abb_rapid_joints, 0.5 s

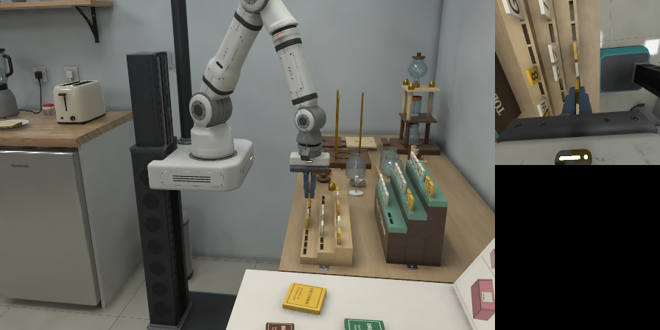R joints 29 27 132 0 20 -119, 396 -182 93, 1 0 -100, -100 0 -1, 5. Torso joints 541. Base. Camera 445 -1396 577, -18 93 -31, 98 18 -3
MoveAbsJ [28.5,27.2,132.4,0.2,20.0,-118.8], vmax, fine, tool0;
g_MoveTo 5.0;
Set_torso [540.8];
Set_base [0.0,0.0,0.0];

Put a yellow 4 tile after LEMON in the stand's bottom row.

MoveAbsJ [29.5,25.8,116.2,0.2,37.8,-119.6], vmax, fine, tool0;
g_MoveTo 0.0;
Set_base [0.2,0.0,0.0];
